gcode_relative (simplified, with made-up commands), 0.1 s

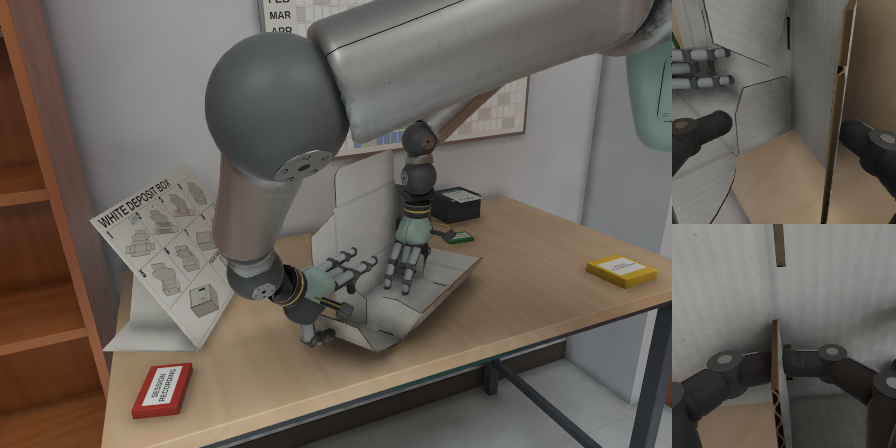R 535 -139 11, 3 4 -100, -2 100 4, 0, tips 0 -11 127, 23 81 143, 0 5 129, -23 80 144. L 502 178 84, 0 -76 -65, 10 64 -76, 66, tips 0 44 139, 23 -101 131, 0 -40 141, -23 -103 129. Base. Camera 46 733 511, 59 -72 -35, -79 -62 -6

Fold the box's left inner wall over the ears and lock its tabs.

T2 G91 G1 X-0.8 Y-1.0 Z3.6 A-0.3 B-0.7 C-0.7 S63.0
T2 M100 (thumb) 0.0 -3.3 -2.7
T2 M100 (middle) 0.0 2.5 -2.9
